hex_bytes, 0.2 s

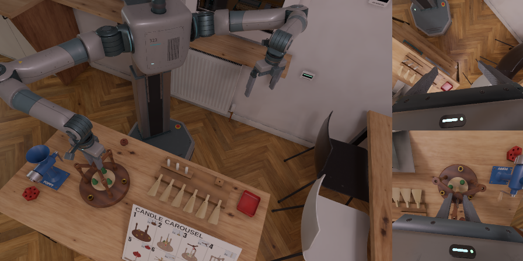R -332 972 510, 0 100 -1, -89 0 45, 33. L 371 779 827, 0 100 0, 90 0 44, 128. Base. Camera 1185, 8 80 59, 100 -10 0

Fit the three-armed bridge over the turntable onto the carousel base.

800801836800800800C98800800800800800800000800800800
